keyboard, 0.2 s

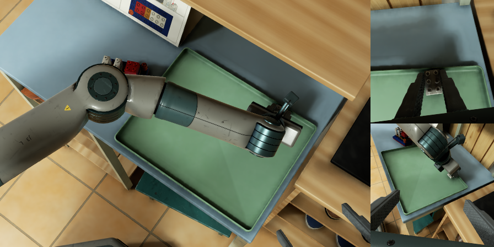R 233 897 122, -28 65 71, 93 0 36, 128. L 225 1107 437, 30 80 52, 87 0 -50, 31. Camera 1140, -2 94 35, 100 2 0

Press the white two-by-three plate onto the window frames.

L> a33 r19 w10 e7 x31
